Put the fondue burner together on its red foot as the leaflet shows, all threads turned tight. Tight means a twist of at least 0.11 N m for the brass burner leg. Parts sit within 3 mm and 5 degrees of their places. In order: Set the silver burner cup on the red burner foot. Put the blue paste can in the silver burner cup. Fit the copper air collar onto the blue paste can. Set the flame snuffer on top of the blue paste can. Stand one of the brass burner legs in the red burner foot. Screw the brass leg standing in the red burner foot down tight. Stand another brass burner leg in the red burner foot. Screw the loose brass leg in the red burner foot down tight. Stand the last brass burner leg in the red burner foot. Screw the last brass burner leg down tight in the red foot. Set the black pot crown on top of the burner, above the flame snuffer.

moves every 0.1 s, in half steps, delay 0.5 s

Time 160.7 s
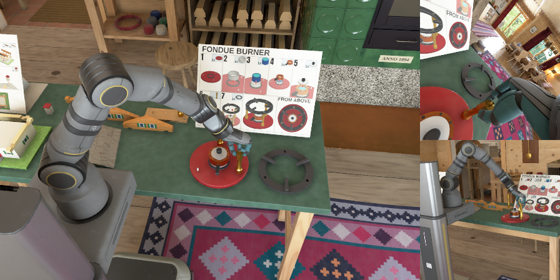C548 R521704420500600499599500488009t513524604i514553605m505537553e454605383

R500504502498654502500t504512497i500491497
R501504504498656502500
R501504504498656502500
R501504506498654502500
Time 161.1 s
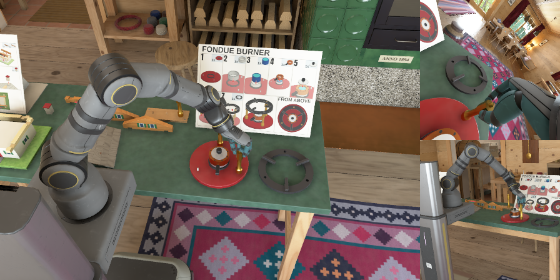C548 R522704420500600500583500445009t511523604i514552605m505537553e457608388

R503504507500636500500
R505504507500608500500t502508498i501492497
R505504507500548500500t500502499i500497499
R505504505500488502500t499499500i500499500
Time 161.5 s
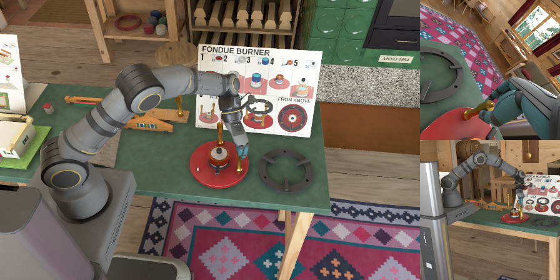C548 R522704420500600500518500402009t512524604i513553605m505537553e466620396

R505504503500428502500t499498500i501500500
R505504503500386502500t499497500i500501500
R504504501500360500500
R504502501500348500500t499499500i500499500
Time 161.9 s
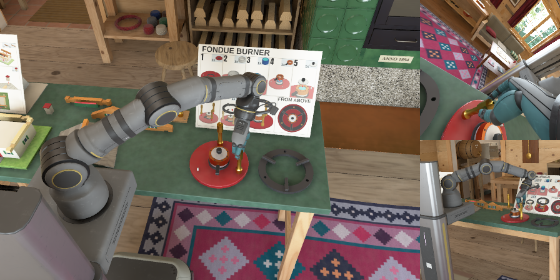C548 R521704420501600500451501413009t514525604i513555605m505537553e473636400

R502500502500344500500
R500502502498344500500i500500499m500500501
R498502502498344500500i500501500m500499504
R498504502498348500500t501502500i500497500m500499509
